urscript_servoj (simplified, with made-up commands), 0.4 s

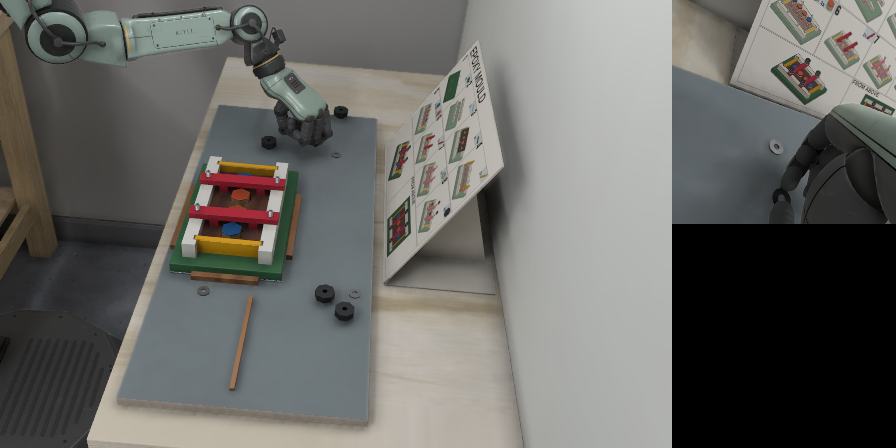R joints -22 18 72 -30 -69 58, 666 147 34, 0 1 -100, 87 -50 0, 4, tips 22 38 129, 24 71 131, 8 52 85, -14 49 76. Torso joints 816. Base. Camera 681 -1146 892, 4 77 -64, 100 0 7
servoj([-0.3840, 0.3226, 1.2628, -0.5275, -1.2004, 1.0037])
rq_move(246)
set_thumb([0.022, 0.038, 0.129])
set_index([0.024, 0.071, 0.131])
set_middle([0.008, 0.052, 0.085])
set_ring([-0.014, 0.049, 0.076])
set_torso([0.816])
set_base([0.000, 0.000, 0.0000])

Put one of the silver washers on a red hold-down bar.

servoj([-0.3708, 0.2871, 1.4920, -0.4978, -1.3635, 0.9024])
rq_move(252)
set_thumb([0.022, 0.040, 0.128])
set_index([0.024, 0.069, 0.130])
set_middle([0.008, 0.052, 0.086])
